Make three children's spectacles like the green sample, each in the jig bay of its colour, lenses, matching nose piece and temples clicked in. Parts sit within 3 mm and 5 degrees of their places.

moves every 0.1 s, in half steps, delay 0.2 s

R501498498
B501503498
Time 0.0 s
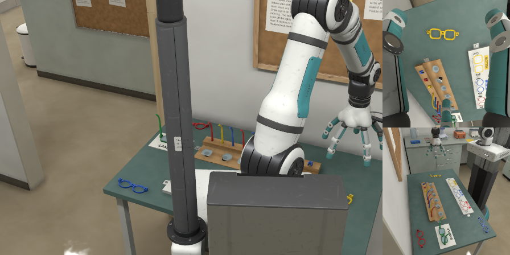C534 R610723548500600500401500510158t500410647i585472647m553573647r447573647l415472647e561590492

B503510494
B506520488
B509531483
B512540478
R494498500 B515547473
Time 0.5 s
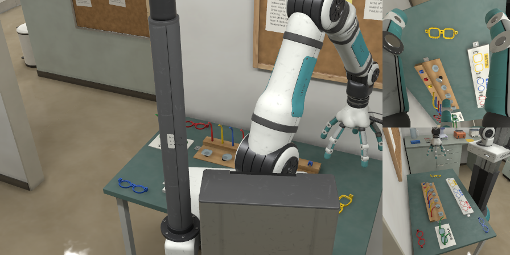C534 R606723548500600500401500514158t500410647i585472647m553573647r447573647l415472647e554590494

B517553469
B518557466
B519560464
B520562463
B520562463
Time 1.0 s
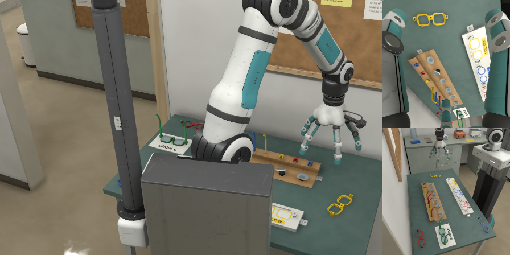C534 R589723552500600500403500526158t500410647i585472647m553573647r447573647l415472647e532590505

B519560465
B518556467
B516551469
B514545473
B511537479
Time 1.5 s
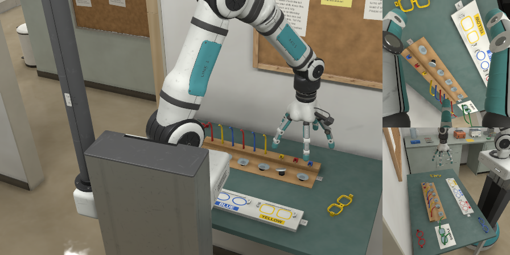C534 R571723559500600500408500538158t500410647i585472647m553573647r447573647l415472647e509590519

B508528484
B505518489
B502508495
hold
hold
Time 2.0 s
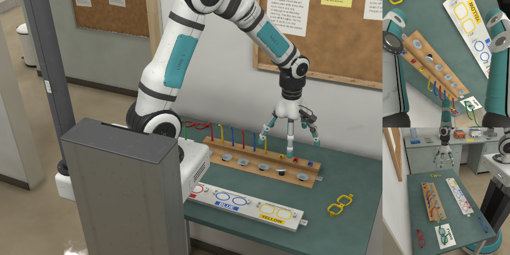C534 R564723562500600500410500543158t500410647i585472647m553573647r447573647l415472647e500590526

hold
hold
hold
hold
hold
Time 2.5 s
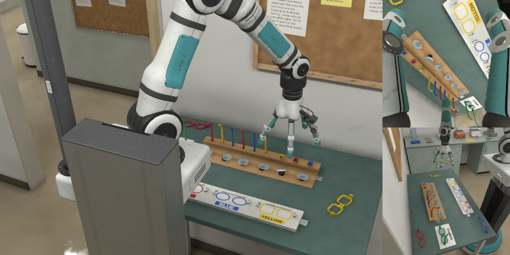C534 R564723562500600500410500543158t500410647i585472647m553573647r447573647l415472647e500590526

hold
Ri503499499l497499499
Ri512496494l488496494
Ri519494489l481494489
hold
Ri513496491l487496491
Ri511497492l489497492
Ri508497493l492497493
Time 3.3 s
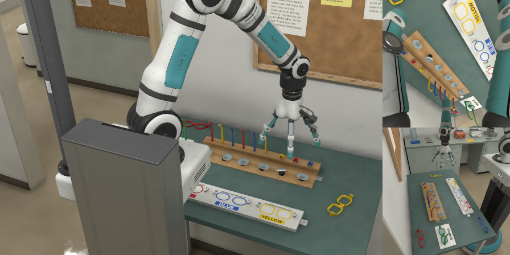C534 R564723562500600500410500543158t500410647i601467638m553573647r447573647l399467638e500590526

hold
R498498499t500501500i502499498m499499500r501499500l498499498
R488502513500506500500t500504500m497496500r503496500
R474506534500512500500t500508500m496494500r504494500
R457510561500522500500t500510500m495492500r505492500
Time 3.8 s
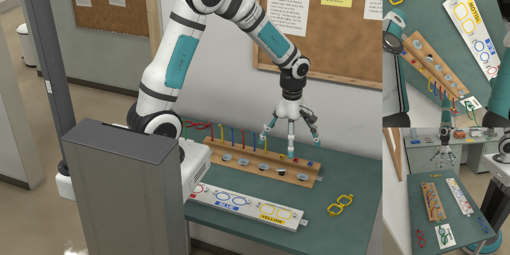C534 R564723562500600500410500544158t500411647i612463629m552572647r448572647l388463629e499590526

R440514583500530500500t500510500m494492500r506492500
R433518594500534500500t500508500m494492500r506492500
R433518596502534501500t500506500m494492500r506492500
R433518594502534501500t500505500m494491500r506491500
R431516593502536501500t500506500m494491500r506491500
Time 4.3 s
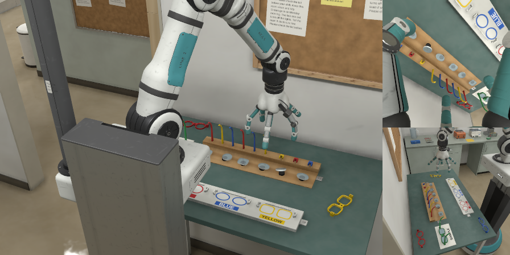C534 R552726580500600499422501563135t500424647i613463629m544561647r456561647l387463629e497592534

R431516593502536501500t500507500m494491500r506491500
R433516594502534501500t500508500m493491500r507491500
R433518594502534501500t500508500m493491500r507491500
R433518594502534501500t500508500m493491500r507491500
R433518594502534501500t500508500m493491500r507491500
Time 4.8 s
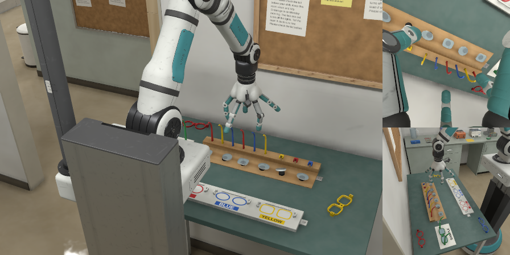C534 R533732607500600499447501585107t500434647i613463629m535548647r465548647l387463629e493596548

R435518594502534501500t500508499m493491496r507491496
R435516594502534501500t500508499m493490492r507490492
R433516594502534501500t500509500m493491489r507491489
R434518592502534501500t500510499m497496494r503496494
R436518592502536501500t500511495m498497495r502497495
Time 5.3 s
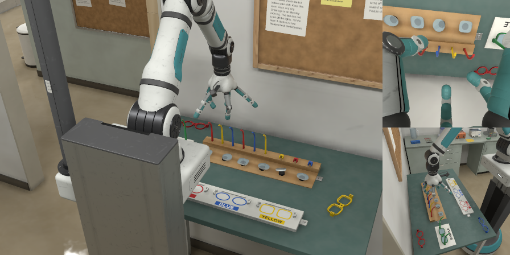C534 R512738637501600499481501598071t500448646i613463629m523532641r477532641l387463629e486608567

R435516594502536501500t500511490
R435516594502534501500t500506494
R436518592504534501500t500505495
R436518592504534501500t500504498m499499499r501499499
R436516591502534501500t500505499i497501503m497496498r503496498l503501503
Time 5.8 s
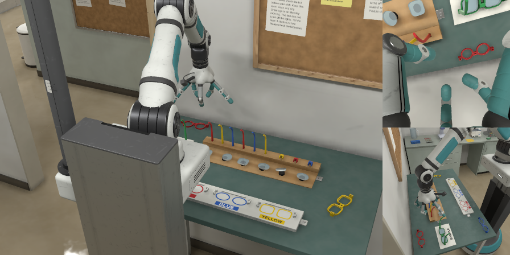C534 R495742661501600499512501599054t500463638i613463629m520527635r480527635l387463629e480621580

R437514587502532501500t500500499i501500500m500500499r500500499l499500500
R451512568502524501500t500500498m501501500r499501500
R470508544502516501500i501500499l499500499
R487502519502508501500
R497498503
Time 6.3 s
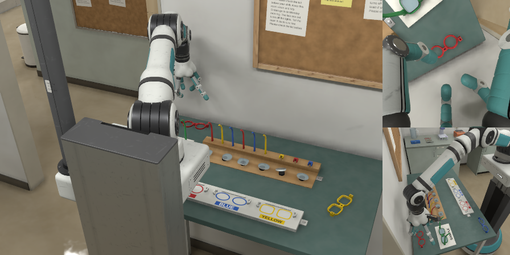C534 R477748687501600499542501591050t500466635i612463630m519527634r481527634l388463630e471647593

Ri502499498l498499498
R503496497502500501500
hold
R501498496i501500499l499500499
R501504496
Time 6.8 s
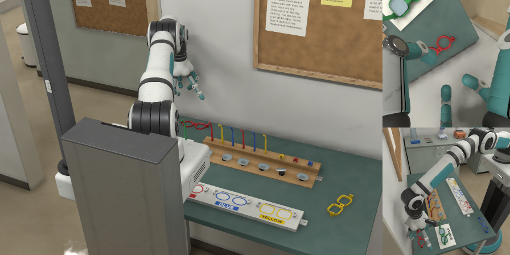C534 R476748688500600500545500590051t500467635i612463630m520527634r480527634l388463630e471648593

R501514498e499524502
R501528496e499540502
R501542496e499550502
R501548496i502499498l498499498e499554502
R501546496e499552502
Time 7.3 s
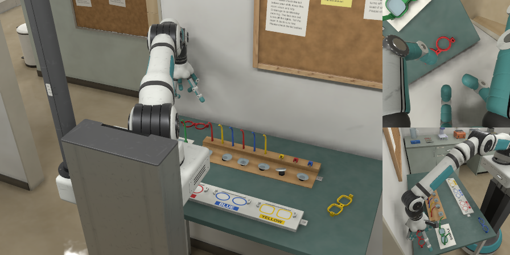C534 R476753688500600500545500590051t500467635i611464631m520527634r480527634l389464631e471654593

R501544496e499550502
R501538498e499548502
R501536498e499546502
R501534496e499544502
R501536496e500544500
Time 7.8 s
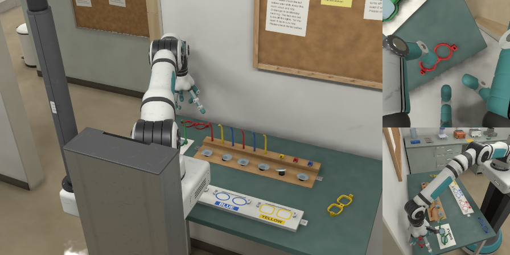C534 R476765688500600500545500590051t500467635i613463629m520527634r480527634l387463629e471664593

R501536496e500544500
R501538496e499546502
R501534496e499544502
R501524498e500538500
R501510498e500524500
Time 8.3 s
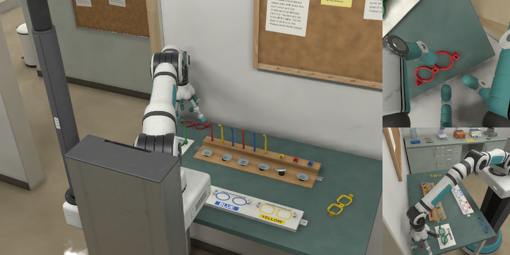C534 R476776688500600500545500590051t500467635i613463629m520527634r480527634l387463629e471675593

hold
R501496496
hold
hold
R507510496
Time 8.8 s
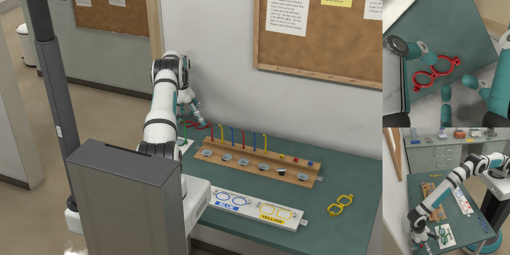C534 R476780688500600500545500590051t500467635i613463629m520527634r480527634l387463629e471679593

R516522494
R520532495
R518534496
R509526496
R503518497
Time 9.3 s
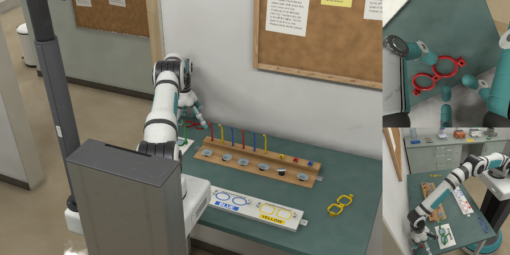C534 R479785688500600500545500590051t500467635i613463629m520527634r480527634l387463629e473683594

hold
hold
Rt500502499m499498499r502498499
Rt500505498m497495499r503495499
hold
R501498498499500502500t500503499m497497499r502497499
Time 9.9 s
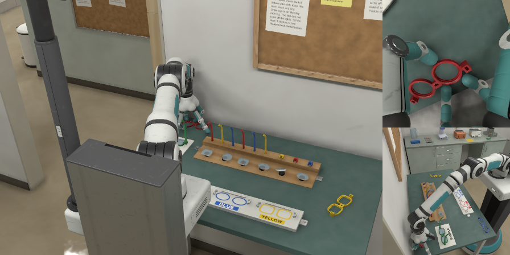C534 R480789688500600500545500590049t500468634i613463629m519526633r481526633l387463629e473685594

Rt500499501m497496500r503496500
R501498496t500498501i499500501m499499499r502499499l501500501
Rt500501499i497501503m498498498r502498498l503501503
Ri494502505l506502505
R501496496t500505497i494502506m497497499r502496499l506502506
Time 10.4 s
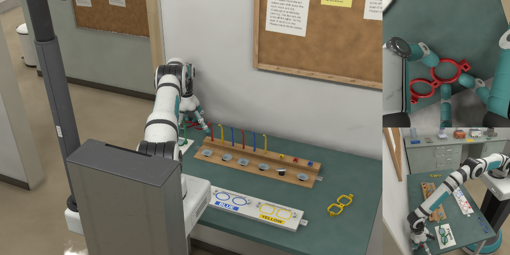C534 R480789688500600500545501590041t500469634i613463629m517522633r484522633l387463629e473685594

R498484493i495502505m498497500l505502505
R497472489i494502505l506502505
R494466484m498496498r502496498
R493472481
R495484486t500505497i498501501m499496498l502501501
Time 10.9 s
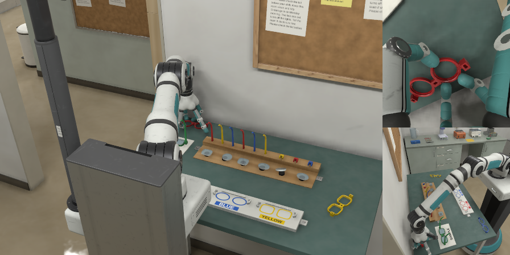C534 R479785687500600500545500590039t500470633i604466637m516522633r484521633l396466637e473679593

hold
hold
R501496498
hold
hold
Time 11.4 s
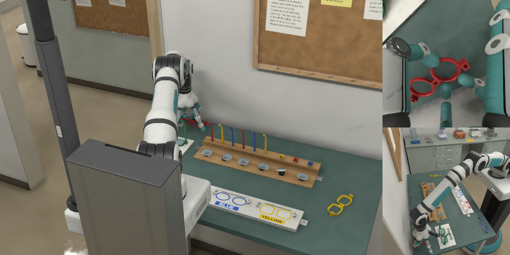C534 R478783685500600500545501590039t500470633i597469642m516521633r484521633l403469642e472677592

R501496496t500504498i504499497m498496498r501495498l496499498
R501494496
hold
hold
Rm499496498l501500500
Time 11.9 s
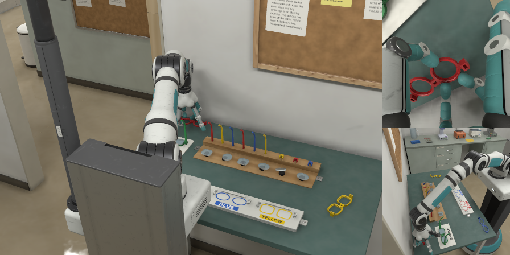C534 R478782685500600500545501590039t500470633i595469643m516521633r483521633l401468641e472676592

hold
R501488490l502501501
R501470473l504501502
R500446454502502499500l505501503
R499422435
R498406423500502500500t500505497l503501502
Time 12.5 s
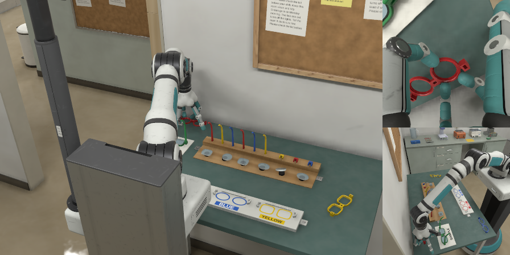C534 R478778681500600500545500589039t500470633i595469643m517520633r483521633l404469642e472666588

R500404421498502499500
R500408417498502499500
R500418409498502499500
R498432398498502499500
R499450390498502499500
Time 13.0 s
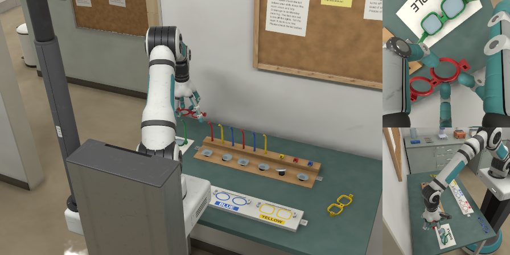C534 R478754660501600501546498589039t500470633i595469643m517520633r483521633l408470644e471638568

R499470382498502499500
R500488378498502499500
R500504378498502499500
R499518380498502499500m498498499l499500499
R500536386498502499500
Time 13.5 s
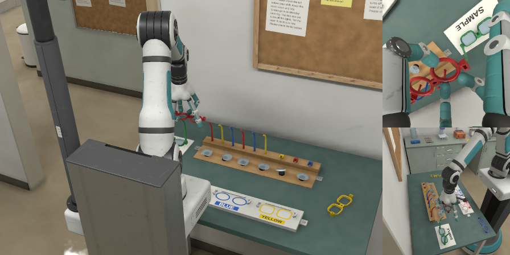C534 R477745632501600502548498588039t500470633i595469643m517520633r483521633l408470645e470623548

R499556394498502499500
R499572404498502499500r503495497l502500501
R499582413
R498588417500502500500
R499586419
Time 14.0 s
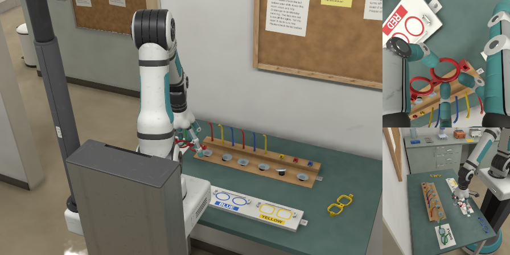C534 R477760600502600501550498587039t500470633i595469643m517520633r483521634l408470644e469618536

R500574432501502498500
R501554457
R500532477
R501514490
R501502496
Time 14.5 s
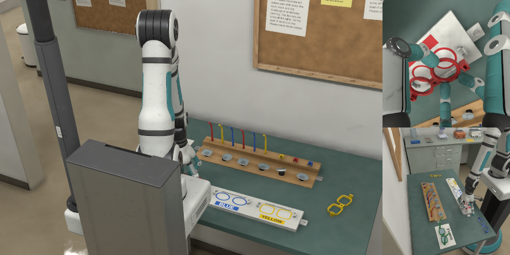C534 R477779584503600501551497586039t500470633i595469643m517520633r483521634l410470645e471622545

hold
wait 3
R502500499
hold
hold
hold
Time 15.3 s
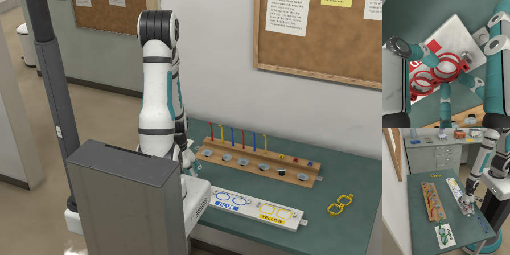C534 R477781583503600501551498586039t500470633i595469643m517520633r483521634l410470645e471623547

R499502502t500503498r503495496
R497508503502502501500t500503499i505498496m498498499l499500499
R498510501i506498496m498499499r503496497l498500498
R500508500t500503499i507497495l496499497
R501508498t500502499i508497494m499500500r502498499l494498497
R501508496i507497494l493498496
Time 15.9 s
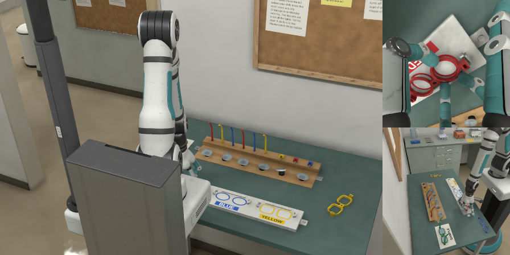C534 R476783583503600502552497586039t500470633i597469642m516520633r483520633l409470644e471624549

R501508498i507498495m500499500l494498497
R501506498t500503498l496499497
hold
hold
R501502498500500500500t500501500i500500499r501499499l500500501
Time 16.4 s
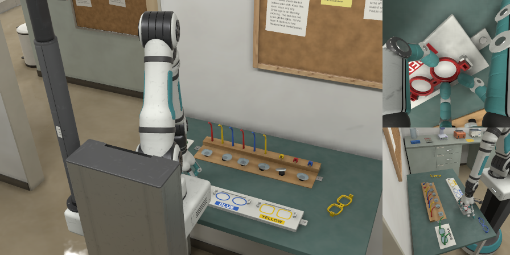C534 R476785584503600501552497586039t500470633i603466638m516520633r483521633l401468640e471625551

Rt500500501i498501501m500499500r500499500l501500501
Rt500499500m500501500r499500500l501500501
Rt500499500i497501503m501501500r499501500
Rt500498500m501502500r499502500
Rt500498500m502502501
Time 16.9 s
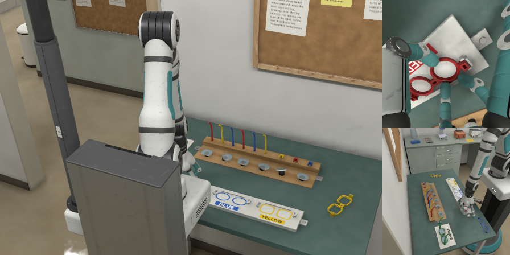C534 R476785584503600501552497586040t500470633i603467637m516520632r483521633l400467639e471625551

Rt500496501i501499499m504505501r497505500
Rt500498501m504505501
Rt500499500m504506501r497505500l502500501
Rm503504502
Rm503504502r498503501l502501501
